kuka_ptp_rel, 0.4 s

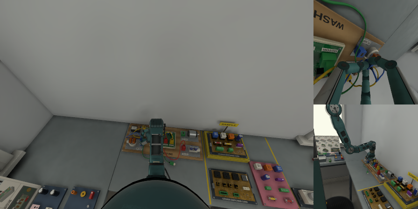R joints 1 15 90 -2 -99 -84, 499 78 77, 16 61 -77, 4 78 63, 5, tips 0 0 144, 14 8 152, -14 8 152. Torso joints 751. Base. Camera 109 -2 845, 67 -2 -74, -2 -100 0

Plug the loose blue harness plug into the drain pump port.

PTP_REL {A1 1.38, A2 -0.22, A3 -2.60, A4 2.68, A5 2.79, A6 -0.78}
GRIP(15.9)
SET_thumb({thumb_x 0.0, thumb_y 2.1, thumb_z -1.1})
SET_index({index_x -2.1, index_y -1.0, index_z -2.0})
SET_middle({middle_x 1.1, middle_y -1.1, middle_z -2.0})
